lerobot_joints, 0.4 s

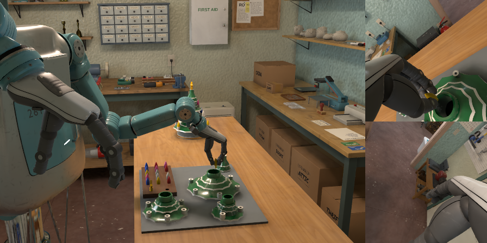R joints 48 67 -17 119 67 -96 33, 429 -371 413, 0 0 -100, 100 0 0, 96, tips 15 -12 123, 21 106 124, 4 106 125. L joints 9 20 12 99 3 -77 26, 453 449 110, 0 0 -100, -81 -58 0, 4, tips 15 -36 124, 24 -56 126, 7 -55 125. Torso joints 510. Base. Camera 707 -797 619, -28 92 -28, 96 28 -2
{"right_j1.pos": 48.0, "right_j2.pos": 67.2, "right_j3.pos": -16.5, "right_j4.pos": 119.0, "right_j5.pos": 67.5, "right_j6.pos": -95.8, "right_j7.pos": 33.0, "right_grip.pos": 100, "right_thumb_x.pos": 15.0, "right_thumb_y.pos": -12.0, "right_thumb_z.pos": 123.1, "right_index_x.pos": 21.2, "right_index_y.pos": 105.6, "right_index_z.pos": 124.3, "right_middle_x.pos": 4.0, "right_middle_y.pos": 106.3, "right_middle_z.pos": 125.3, "left_j1.pos": 9.1, "left_j2.pos": 19.8, "left_j3.pos": 12.3, "left_j4.pos": 98.6, "left_j5.pos": 2.6, "left_j6.pos": -76.8, "left_j7.pos": 25.6, "left_grip.pos": 5, "left_thumb_x.pos": 14.9, "left_thumb_y.pos": -36.3, "left_thumb_z.pos": 124.1, "left_index_x.pos": 24.1, "left_index_y.pos": -56.1, "left_index_z.pos": 126.0, "left_middle_x.pos": 6.6, "left_middle_y.pos": -55.3, "left_middle_z.pos": 124.9, "t1.pos": 509.7, "forward.pos": 0.0, "left.pos": 0.0, "turn_left.pos": 0.0}

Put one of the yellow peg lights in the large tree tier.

{"right_j1.pos": 47.9, "right_j2.pos": 67.3, "right_j3.pos": -16.5, "right_j4.pos": 119.1, "right_j5.pos": 67.6, "right_j6.pos": -95.7, "right_j7.pos": 33.1, "right_grip.pos": 100, "right_thumb_x.pos": 15.0, "right_thumb_y.pos": -12.0, "right_thumb_z.pos": 123.1, "right_index_x.pos": 21.2, "right_index_y.pos": 105.6, "right_index_z.pos": 124.3, "right_middle_x.pos": 4.0, "right_middle_y.pos": 106.3, "right_middle_z.pos": 125.3, "left_j1.pos": 22.6, "left_j2.pos": 17.1, "left_j3.pos": 6.3, "left_j4.pos": 75.7, "left_j5.pos": -2.8, "left_j6.pos": -65.7, "left_j7.pos": 27.8, "left_grip.pos": 0, "left_thumb_x.pos": 16.9, "left_thumb_y.pos": -47.9, "left_thumb_z.pos": 120.2, "left_index_x.pos": 22.1, "left_index_y.pos": -47.0, "left_index_z.pos": 123.0, "left_middle_x.pos": 5.8, "left_middle_y.pos": -50.3, "left_middle_z.pos": 122.9, "t1.pos": 509.7, "forward.pos": -0.1, "left.pos": 0.2, "turn_left.pos": 0.0}
